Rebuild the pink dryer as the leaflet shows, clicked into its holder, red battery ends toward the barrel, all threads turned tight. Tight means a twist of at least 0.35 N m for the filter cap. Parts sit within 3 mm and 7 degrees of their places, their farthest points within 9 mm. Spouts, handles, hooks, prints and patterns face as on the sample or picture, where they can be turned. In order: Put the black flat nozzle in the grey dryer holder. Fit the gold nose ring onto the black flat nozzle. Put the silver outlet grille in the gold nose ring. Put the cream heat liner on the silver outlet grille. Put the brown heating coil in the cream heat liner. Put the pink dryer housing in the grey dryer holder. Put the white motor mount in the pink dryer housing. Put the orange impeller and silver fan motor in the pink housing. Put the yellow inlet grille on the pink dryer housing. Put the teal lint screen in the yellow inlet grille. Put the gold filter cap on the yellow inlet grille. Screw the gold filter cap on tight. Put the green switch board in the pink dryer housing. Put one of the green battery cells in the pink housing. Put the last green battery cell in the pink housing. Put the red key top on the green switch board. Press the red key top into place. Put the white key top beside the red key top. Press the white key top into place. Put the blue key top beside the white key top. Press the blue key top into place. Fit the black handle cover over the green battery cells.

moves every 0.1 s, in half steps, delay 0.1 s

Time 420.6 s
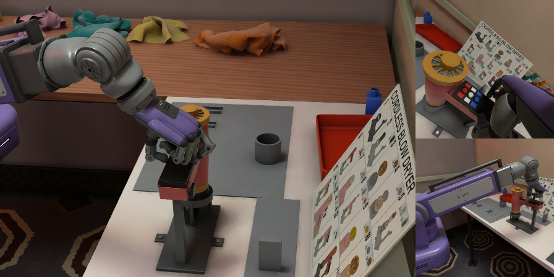C529 R482649499496600505599504484016t517522606i517574604m507533570r492529564l483531557e435606510

hold
R498502501
R500506500
R500510500
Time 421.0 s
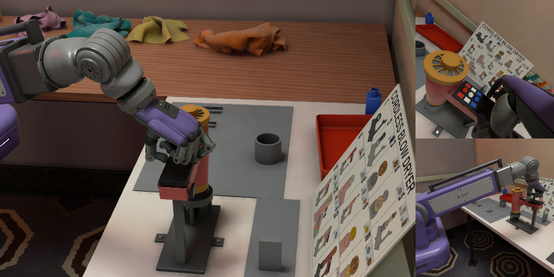C529 R482650499496600505599504484016t517522606i517574604m507533570r492529564l483531557e435606510

R499498498
hold
hold
Rt500508497
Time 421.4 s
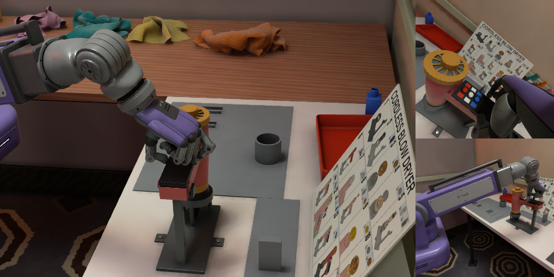C529 R482650499496600505599504484017t517521606i517573604m507533570r492529564l483531557e435606510

hold
hold
R498500501500496500500
R498500501500492500500
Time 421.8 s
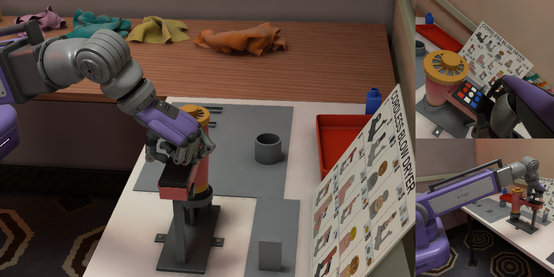C529 R482650499496600505599504484017t517522606i517574604m507533570r492529564l483531557e435606510

R500500500500490500500
R499500498500492500500
R500500500501498502500
R500500500501506502500
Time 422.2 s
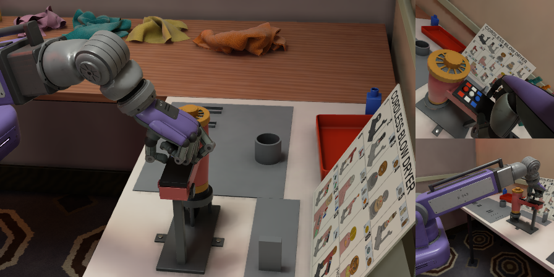C529 R482650499497600504599504490016t518522606i517574604m507533570r492529564l483531557e435606509

R500500500500512500500
R499500498500514500500
R499500498500514500500
R500500500500512500500
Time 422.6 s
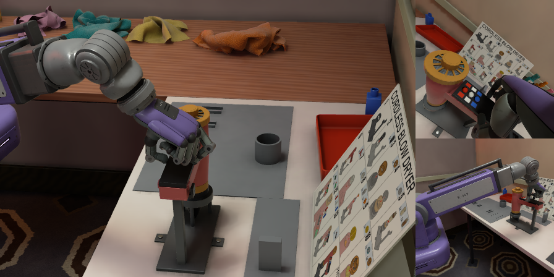C529 R482650499497600505599504483016t517522606i517574604m507533570r492529564l483531557e435606510

R498500501500504500500
R499500498501496502500
R499500498501492502500
R499500498500490500500
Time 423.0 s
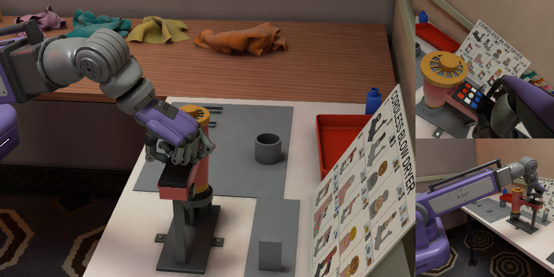C529 R482650499497600505598504480016t516522605i517574604m507533570r492529564l483531557e434606511

hold
hold
hold
R500502500
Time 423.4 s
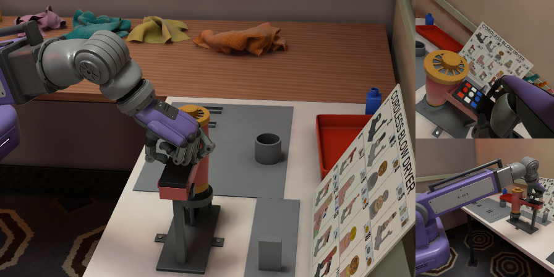C529 R482650499497600505599504485016t517522605i517574604m507533570r492529564l483531557e434606510

R500506500
R500510500
R500498500
hold
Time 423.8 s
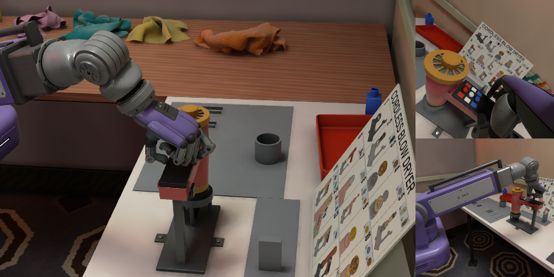C529 R482650499498600505599503484017t517522605i517574603m507533570r492529564l483531557e434606510

hold
hold
hold
hold
R499490498
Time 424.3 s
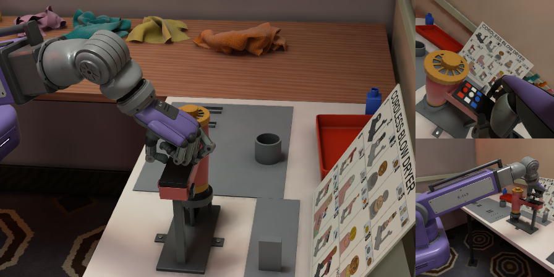C529 R482650499497600505599504484017t517522605i517574604m507533570r492529564l483531557e435606510

R497482499
R499482498
hold
hold
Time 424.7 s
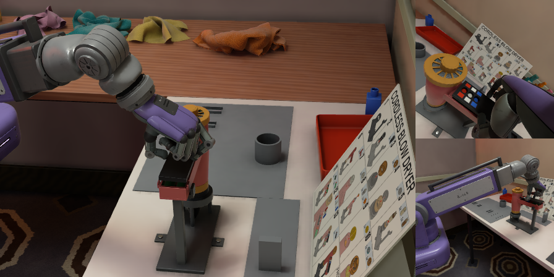C529 R482647499497600505599504485016t517522605i517574605m507533570r492529564l483531557e435604510

R498500501
hold
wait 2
R496496501503500493500
R494496499504498488500
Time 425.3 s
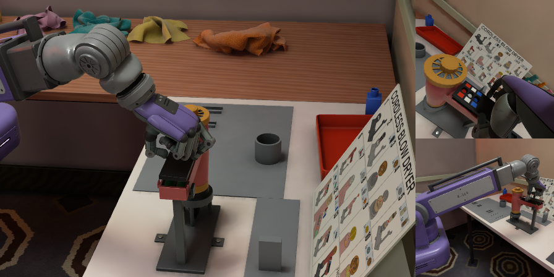C529 R482647499497600505599504485016t517522605i517574605m507533570r492529564l483531557e434604510

R494502499504498488500
R497508499
R498510501
R500510500
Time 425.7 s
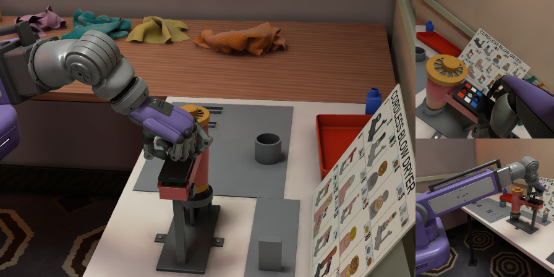C529 R481648499503600507599498485016t517522605i517574605m507533570r492529564l483531557e431607509

R498512501
R498510501
hold
R500498500
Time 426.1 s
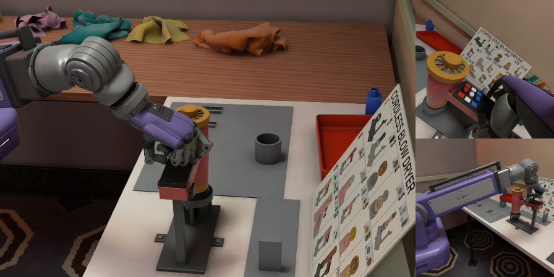C529 R481650500503600507599498485016t517523605i517575605m507533570r492529564l483531557e431608509

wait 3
Rt501506499
hold
Rt501504500i501496499
Rt500501500i500499500r500500499l501500500
R497500499500502500500t500499500i500501500r500499500l499500500
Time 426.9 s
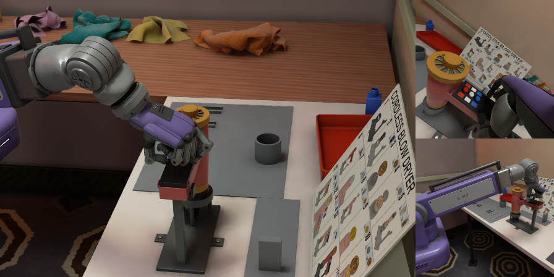C529 R481650500503600507599498485016t517522605i517575605m507533570r493529564l483531557e431608509

Rr499500500l500500501
R499500498500500500500i500502500r500501500l500500501
Rt500498501r500501500l501500500
Rt499496501i499505502
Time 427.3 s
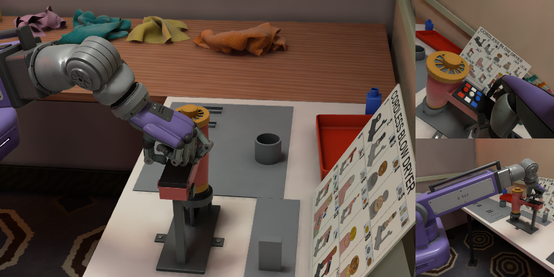C529 R481650499503600507599498485018t517521605i517576605m507533570r493529564l482530557e431608509

R498498501t499493503i499505504m500501506r500500503l501500504
Rt499495502i499503502m500502509r499500503l500501509
Rm500502509r499501510l500501507
Rt500499500m500503508
